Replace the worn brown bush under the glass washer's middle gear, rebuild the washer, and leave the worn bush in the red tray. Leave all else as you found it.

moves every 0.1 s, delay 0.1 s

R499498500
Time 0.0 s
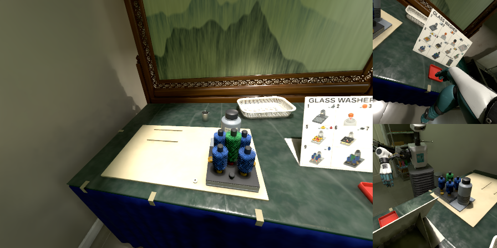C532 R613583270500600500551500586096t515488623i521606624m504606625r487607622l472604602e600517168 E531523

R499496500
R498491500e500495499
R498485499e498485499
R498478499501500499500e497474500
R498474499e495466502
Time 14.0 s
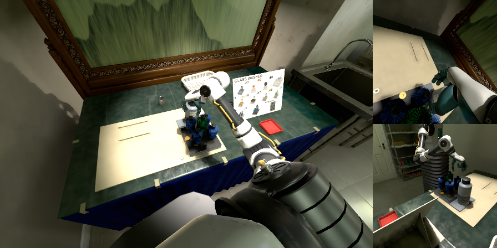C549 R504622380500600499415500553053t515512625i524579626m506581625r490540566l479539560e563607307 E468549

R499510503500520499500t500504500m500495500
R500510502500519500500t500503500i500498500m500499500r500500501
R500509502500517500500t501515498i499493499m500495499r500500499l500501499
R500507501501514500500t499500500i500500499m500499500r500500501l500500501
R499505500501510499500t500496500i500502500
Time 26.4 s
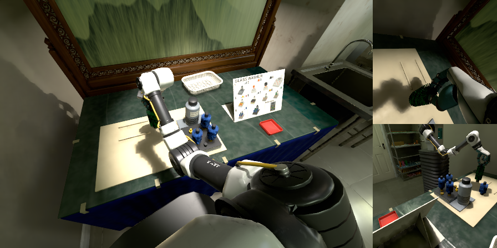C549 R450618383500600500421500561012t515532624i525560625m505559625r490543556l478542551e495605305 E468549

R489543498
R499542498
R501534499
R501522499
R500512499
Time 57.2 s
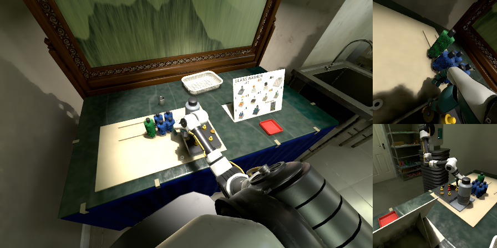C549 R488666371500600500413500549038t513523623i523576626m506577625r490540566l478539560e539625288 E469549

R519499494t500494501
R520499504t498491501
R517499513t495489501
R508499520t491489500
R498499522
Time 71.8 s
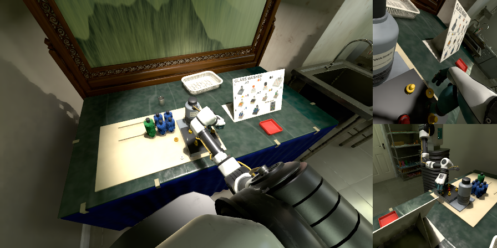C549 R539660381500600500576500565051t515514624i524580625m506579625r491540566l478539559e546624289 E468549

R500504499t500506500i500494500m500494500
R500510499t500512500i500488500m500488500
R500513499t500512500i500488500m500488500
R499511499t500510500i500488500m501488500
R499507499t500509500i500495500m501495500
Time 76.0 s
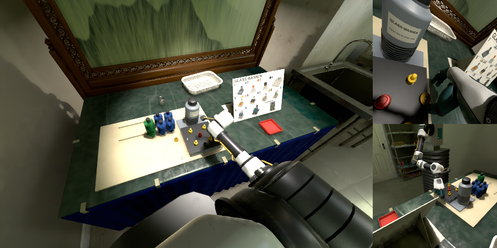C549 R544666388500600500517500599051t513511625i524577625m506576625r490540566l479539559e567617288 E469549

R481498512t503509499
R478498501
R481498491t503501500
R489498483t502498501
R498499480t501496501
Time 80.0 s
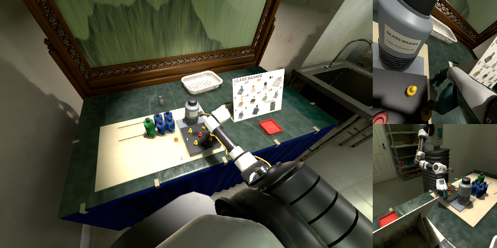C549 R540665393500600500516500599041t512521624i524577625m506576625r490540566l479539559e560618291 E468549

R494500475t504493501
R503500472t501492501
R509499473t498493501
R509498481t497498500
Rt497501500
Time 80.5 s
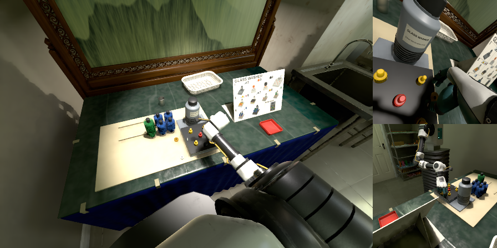C549 R538665383500600500516500599046t518516625i524577625m506576625r490540566l479539559e564620284 E469549

R501499497
Rt499502500
hold
R498499501
R495499508
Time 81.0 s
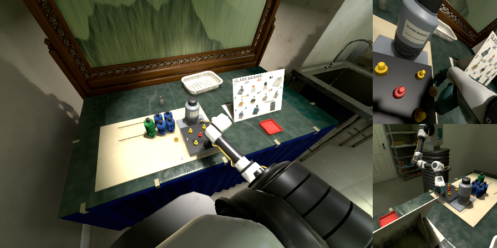C549 R539665381500600500516500599045t515517625i524577625m506576625r490540566l479539559e567619282 E468549

R494500514
R502499513
R514499507
R520498507
R518499512t496506499
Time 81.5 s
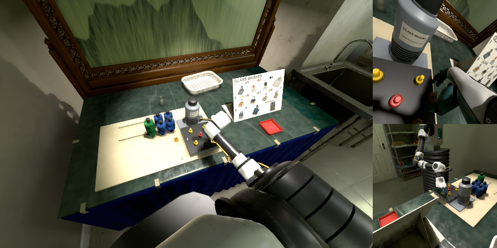C549 R540665385500600500516500599049t518512625i524577625m506576625r490540566l479539559e565619285 E468549

R508498519t496509499
R497497521t498511499
R486497516t501510499
R479498508t504508500
R479499496t504504500
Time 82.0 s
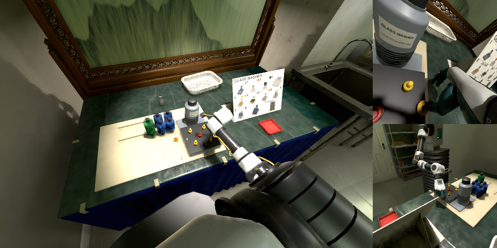C549 R542665392500600500516500599042t512519624i524577625m506576625r490540566l479539559e563617291 E468549

R484498487t504500501
R494498480t502495501
R503499479t500493501
R513500483t498490501
R519500490t494488501
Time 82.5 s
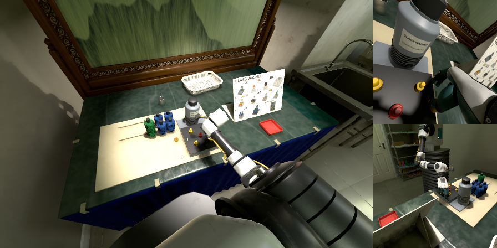C549 R537665388500600500516500599035t520526624i524577625m506576625r490540566l479539559e561620287 E468549

R522500500t490488500
R521500510t488492500
R511499518t487502499
R499497521t491508499
R486497516t496510500
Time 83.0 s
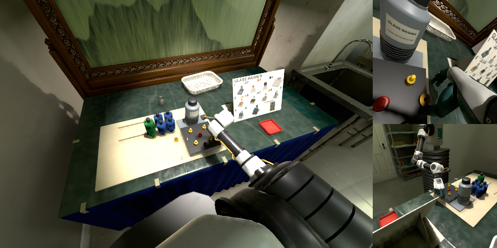C549 R544665389500600499517501599055t513506624i524577625m506576625r490540566l479539559e567617289 E469549

R480497508t500509500
R479498496t505507501
R482499487t509503501
R491500480t510497501
R501501477t509491502
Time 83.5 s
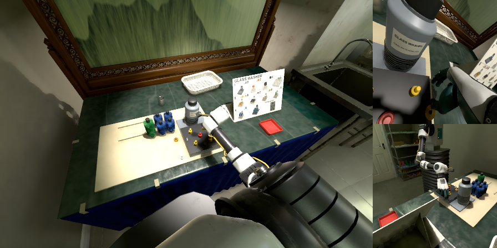C549 R537664391500600500516500599035t508527623i524577625m506576625r490540566l479539559e559619290 E468549

R512501481t505487502
R520501488t499484502
R523501499t494485502
R521501509t491488501
R512500517t489498500
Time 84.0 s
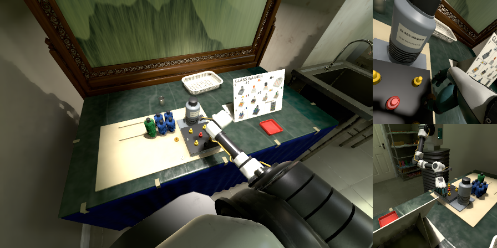C549 R541664386499600500517500599050t528511625i524577625m506576625r490540566l479539559e567618286 E469549

R500498520t488509500
R488498516t491516500
R480497510t497519500
R478498498t504517500
R480498489t511512500
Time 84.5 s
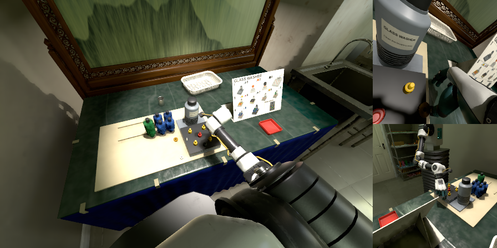C549 R541665393500600499516501599050t502512623i524577625m506576625r490540566l479539559e561618291 E468549

R490500480t513503501
R501500478t512494502
R512501481t508489502
R519501488t502484503
R522501499t495484502
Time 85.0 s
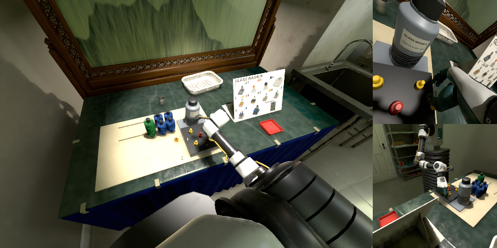C549 R538664387500600500516500599031t523530622i524577625m506576625r490540566l479539559e563620286 E468549

R521501509t489485502
R513502515t484490501
R505502518t479499501
R495501515t477511501
R489500509t477519501
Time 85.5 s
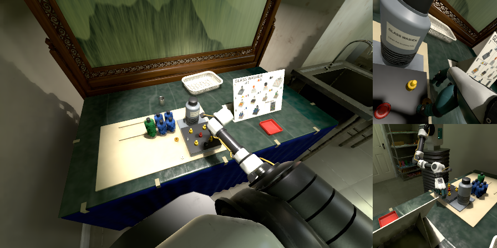C549 R542664391498600499517501599064t531497623i524577625m506576625r490540566l479539559e565617291 E468549

R487501498t478525500
R489501488t482523498
R495500478t484516497
R502499473t487508497
R508499472t488500498
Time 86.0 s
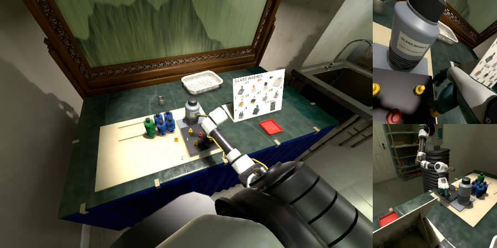C549 R536664389499600500517500599035t515526623i524577625m506576625r490540566l479539559e559620288 E468549

R513499474t487489500
R513501480t485480503
Rt483473504
Rt479468504
Rt477463504
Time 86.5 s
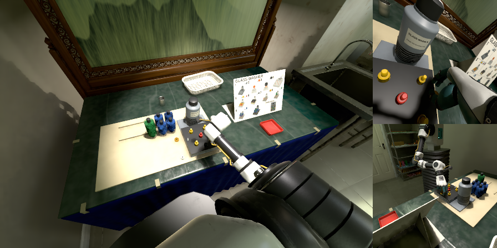C549 R538663382499600502516499599020t521541618i524577625m506576625r490540566l479539559e567619282 E469549

Rt475459502
R509503492t474459500
R501491498t502496500
R498485500t515513503
R497484500t516517503
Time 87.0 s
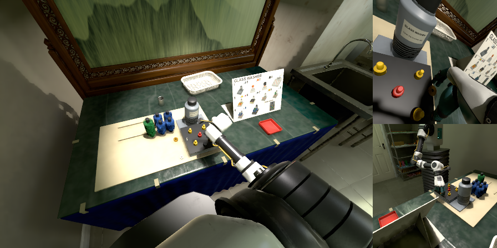C549 R539664381500600500516500599062t498499622i524577625m506576625r490540566l479539559e567619283 E468549

R498487500t510511501
hold
hold
R500498500
hold
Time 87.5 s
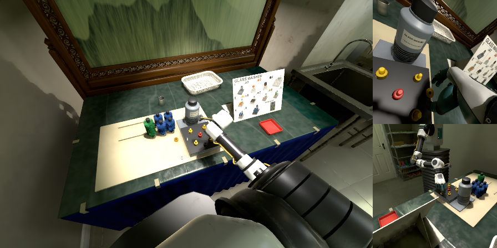C549 R539659381500600500516500599045t515517625i524577625m506576625r490540566l479539559e569618283 E469549

hold
hold
R500504499
R500509499
R500513498499501499500
R499512499
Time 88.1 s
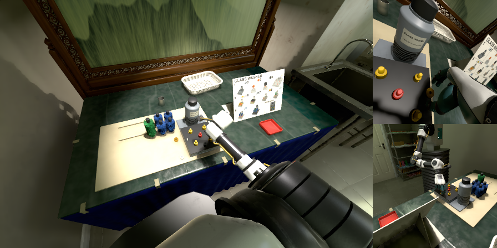C549 R539661381500600500516500599045t515517625i524577625m506576625r490540566l479539559e569618283 E468549

R499508499
hold
hold
hold
R499498500t500505500i500494500m500495500
Rt500511500i500488500m500488500
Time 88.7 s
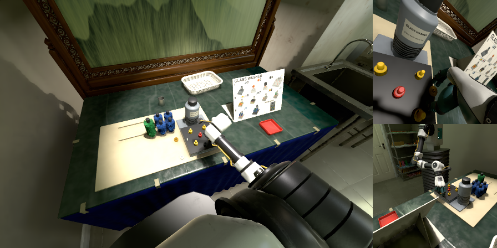C549 R539665381501600499517501599045t515517625i524577625m506576625r490540566l479539559e566619282 E468549

Rt500511500i500488500
Rt500512500i499489500m500489500
Rt500504500i499494500m500495500
R499498499500496500500t500501499i499498499m500500499
R500499499500480500500t501507497i499495498m500498498r500500499l500500499
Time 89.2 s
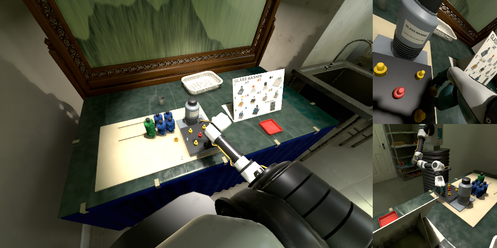C549 R539664381501600499517501599021t515528625i524565626m506564626r490540566l479539559e566619282 E468549

R500499499500464500500t501514495i499492497m500495497r500500497l500500497
R500497499500463500500t501517495i499491497m500492497
R500496499500470501500r500500497
R499494499500477501500t496515496i499490497r500500497l501501498
R499490499500481501500m500494498l501501498
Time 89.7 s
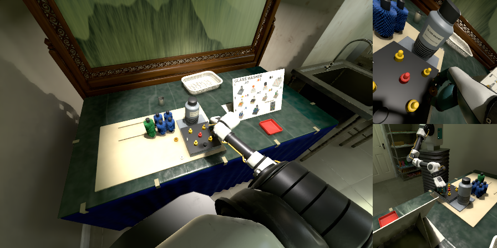C549 R539665381501600499474501597019t520530624i524565625m506563624r490540563l479539556e578612284 E468549

R498484499500486500500t493514496r500500497l501501498
R495477498501491500500t497513496i498488497r500500497l500500498
R487473494501492500500
R476474489500492501500t503509498i498493498m500497499r500501497l500500498
R463482485499490501500
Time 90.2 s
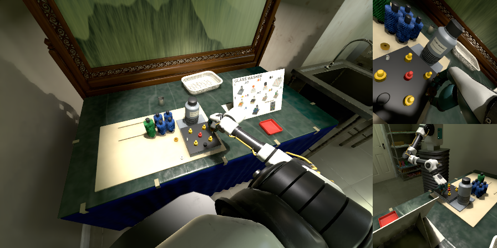C549 R538658380501600500453501588018t512530624i524564626m506563625r491540559l479540553e585604287 E469549

R454492481499489500500
R450498478500489500500r499501499l500501499
R449499478500489500500
R449499478500489500500
R449499478500489500500t502510497r500501499
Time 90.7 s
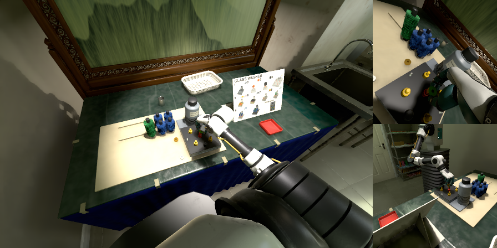C549 R518654371501600500439501579019t514529624i524564626m506563625r490542557l479541551e573615285 E468549

R450498478500489500500
R451499478499489500500
R452504479499489500500
R457513481500490500500
R471528487500492500500
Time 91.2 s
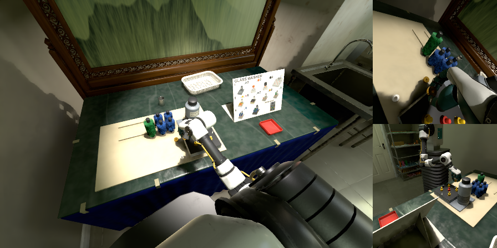C549 R494654362501600499425501566019t514530624i524564626m506563625r490542556l478541551e546627279 E468549

R487541493500494500500
R498544497
R501538498t503512497i499491497
R500525499t503513496m500496498
R499515499t503515496i498490497m500495498
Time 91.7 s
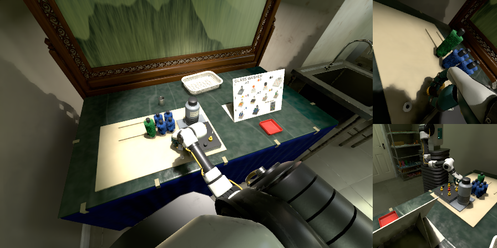C549 R487672358501600499420502560019t514530624i524564626m506563625r490542556l478541551e537630273 E468549

R499506499t502510498i498493498m500497499
Ri498492498
Rt502512497
R500501499t503514496i499491497m500496499
Rt503515496i498490497
R499499500
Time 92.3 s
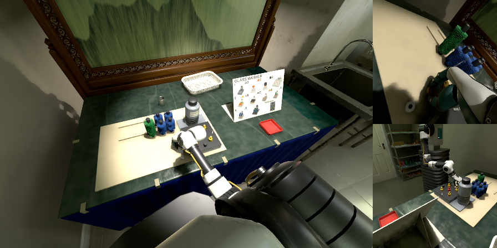C549 R487675358501600499420501560018t515530624i524564625m506562624r490542556l478541551e537630273 E468549

Ri498490497
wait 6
R499500499t502511497i499493498m500497499
R500501499500499500500t500503500i500498500m500499500
Rt500499500i500501500m500501500
Rt500497500i500504500m500504500
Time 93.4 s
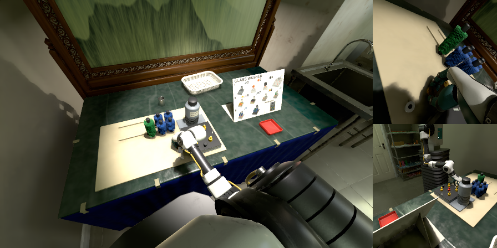C549 R487675358501600499420501559019t515529624i524565626m506562624r490542556l478541551e536630273 E468549

Rt500495500i500505500m500507500r500500501
R500498499t500488500i499512500m500514501r500498503l501498503
R499490499500501500500t500490500i500509500m500511501r500498506l500498505
R500481499500502500500t500494500r500499504
R502468499500505500500m500501500r500500503
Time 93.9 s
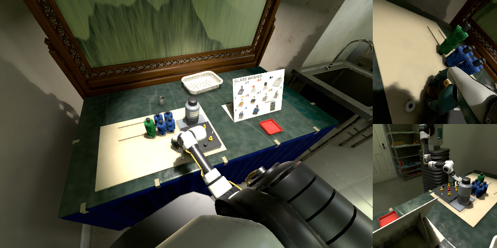C549 R487675358501600499419501559042t515519624i524576626m506575625r490541559l479540554e537630273 E468549

R507459499500508500500r500500502l500500502
R518459499500514500500i500499500r500500502
R530466498500518500500r500500502l501500502
R541477498500520499500r500500502
R545484497500520499500r500500502l500500502
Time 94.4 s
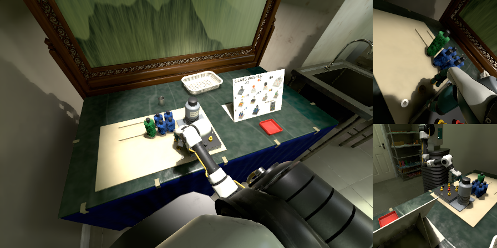C549 R493659358500600499431501572044t515517624i524576626m506576625r490541563l478539557e543629272 E469549

R547491497500520499500r500500502l500500502
R547495497500520500500l500500501
R545499498500520500500
R541503498500518500500
R532507498500512500500
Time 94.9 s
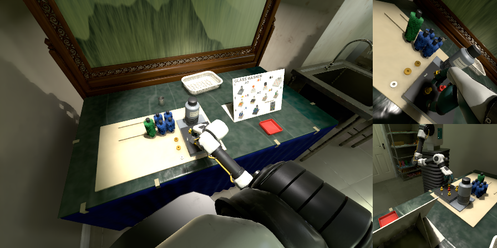C549 R515655357500600499458501591044t515517624i524576626m506576625r490541566l479539560e568622269 E468549

R522509498
R511507499500502499500
hold
R499500500
hold
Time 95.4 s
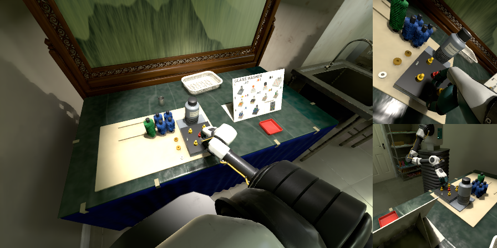C549 R525658356500600499469501595044t515517624i524576626m506576625r490541566l479539560e579615268 E468549

hold
hold
R499506500t500505500i500494500m500495500
R499514500
R499519500t500505500i500494500m500495500
R499517500t500504500i500497500m500496500
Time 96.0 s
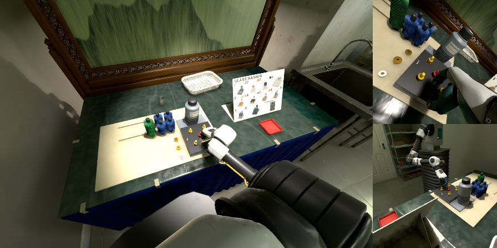C549 R526661356501600499469501595036t515521624i524572626m506572625r490541566l479539560e577617267 E468549

R499511500t500502500m500499500
Rt501512497i499493498m500494498r500500498l500500499
Rt501505499i499497499m500497499r500499500l501500500
Rt501513497i499493498m500493498r500500498l500500498
Rt499495502i500504501m500502501r500500501l500500501
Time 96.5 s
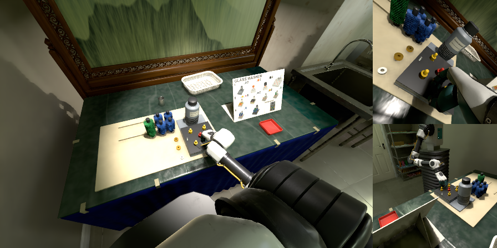C549 R526666356501600499469501595020t516530623i523565625m506566624r490540565l479539559e575619265 E468549

Rt499496502i501503501m500498501
Rt500494502m500498502
Rt500497500i500501500
Rm500495500
Rm500494500
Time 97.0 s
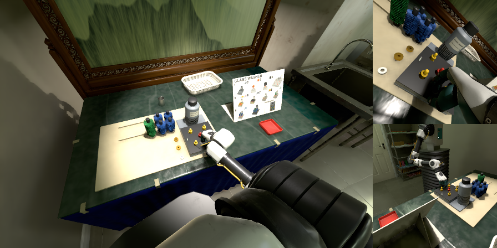C549 R526666356501600499469501595024t515526625i524568625m506563626r490540566l478539560e575619265 E468549

Rt500502500m500498499
Rt501513497i500494499m500495497r500500499l501500498
Rt502524493i499488497m499490494r500500497l501500497
Rt503529489i498486496m499486493
Rt501516495i499492498m499491496r500500497l501500497
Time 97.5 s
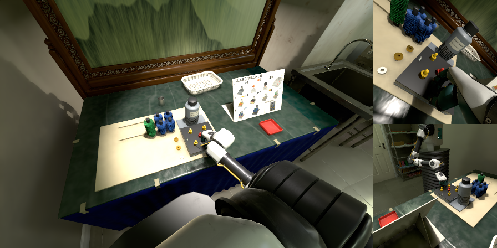C549 R526666356501600499469501595013t516534623i524564625m506559624r490540565l479539558e575619265 E468549

Ri499491498m500492497r500500497
Rl500500498
Rt501516494i499490497m500491496r500500497l500500498
Rt501517494m499490496l500500498
Rr500501497l500501498
hold
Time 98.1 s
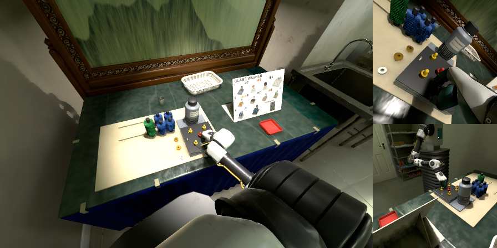C549 R526666356501600499469501595010t516535623i524563625m506557624r491540559l479539554e575619265 E468549

hold
R499494499t501518494i498490497r499501498l500501498
R499490499
R499486500
R498484500i498488497m500491496r500502499l500501499
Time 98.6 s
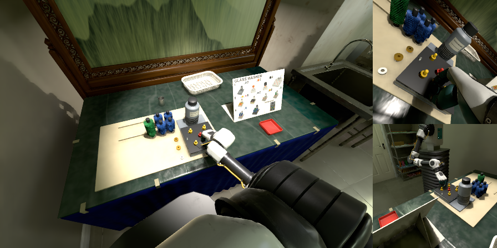C549 R526665356501600499469501595009t516536623i524564625m505556625r490542556l478541551e575618265 E468549

R498481500t501520492i498486495m500489495
R498476499501499500500t501518493i498486495m500490495
R498470495t501521492i497484495m500488494
R496468489501497501500t502524490i497483494m500487493
R492477483501492501500t502525489
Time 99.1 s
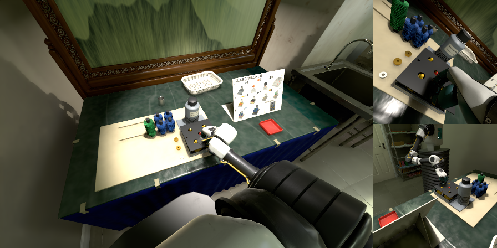C549 R525655356501600499468501595009t516536623i524564625m506556625r490543556l478542550e581614269 E468549

R488488479500487500500t501526489i497482494m499486493
R487497481500483500500
R487498486500481500500
R488499490500479500500
R487498491500479501500
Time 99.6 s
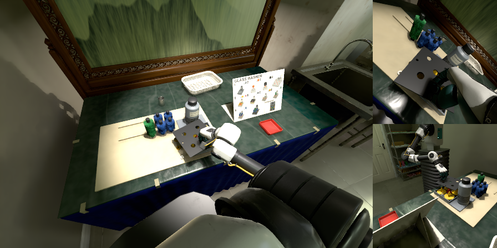C549 R521650348501600500449501586008t516535623i524562626m508555625r490543556l478542550e589607269 E468549

R486499491500479501500
R484498491501480501500
R483498491501480501500
R483498491500479501500
R483499493500479500500
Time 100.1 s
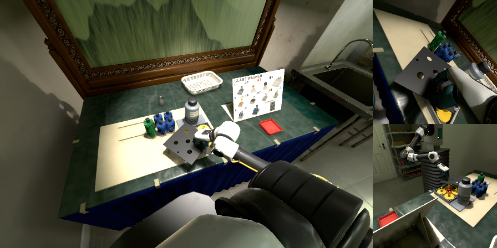C549 R515650343501600500423500563008t516535623i524562626m508555625r490543556l478542550e591605273 E468549

R482499494500479500500
R480499494500480500500
R479498494500480501500
R477498495500480501500
R473498495500479501500
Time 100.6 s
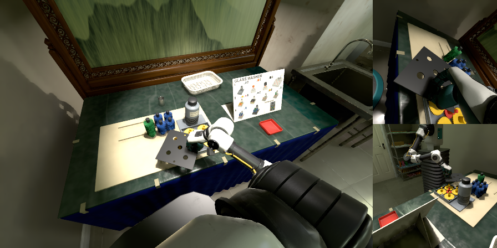C549 R507650340501600500406501533008t516535623i524562626m508555625r490543556l478542550e582611275 E468549

R469499496500479500500
R465499497500479500500
R462501500500480501500t501527488
R460503503500481501500
R459508506500482501500
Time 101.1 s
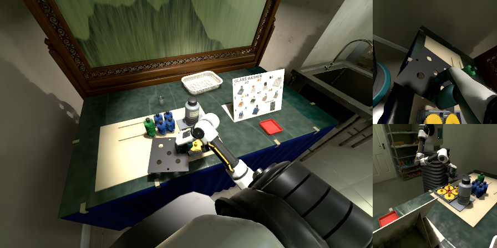C549 R493651339501600500400501500008t516535623i524562626m508555625r490543556l478542550e557625278 E468549

R458511509500484500500
R459515512500486500500
R460517514500488500500
R464521515500492501500
R467523515500495501500
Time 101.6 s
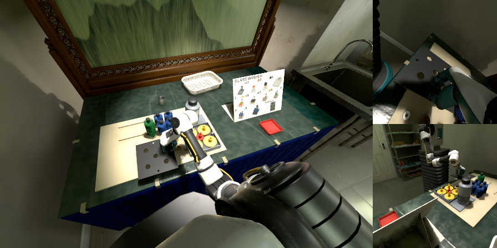C549 R474658344501600500403501474008t516535623i524562626m508555625r490543556l478542550e526627283 E468549

R474527513500497501500
R480529509
R489525504501499500500
R496518501
R499511500
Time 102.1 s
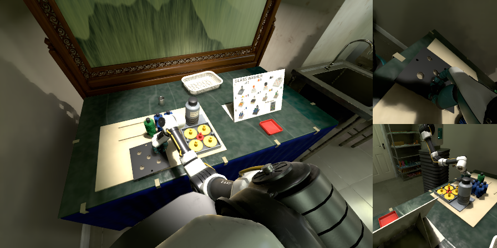C549 R462670349500600499405500468008t516535623i524562626m508555625r490543556l478542550e514623288 E468549

R500508499
R500504499500500501500
hold
R500500499
hold
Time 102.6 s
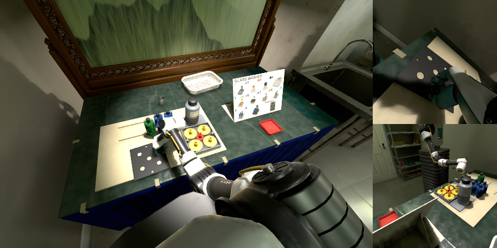C549 R462675350500600500405500468008t516535624i524562625m508555625r490543556l478542550e514623289 E468549

hold
R500498499500500500500
hold
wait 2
R499500499t501518494i498490497m498492497
Rt500503499i500498499m499499499
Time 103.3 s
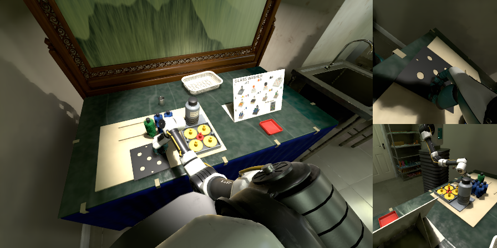C549 R462675350499600499405499468008t516535624i524562625m508555625r490543556l478542550e515623289 E468549

R500500499500500499500t500498500i500502500m500502500
Rt500497500i500504500m501504500
Rt500492500i500508500m501511500r500499501l500499501
R499498499t499483500i500517500m501522499r500499502l501497503
R500491498t499482500i500518500m500523499r500498506l500499504
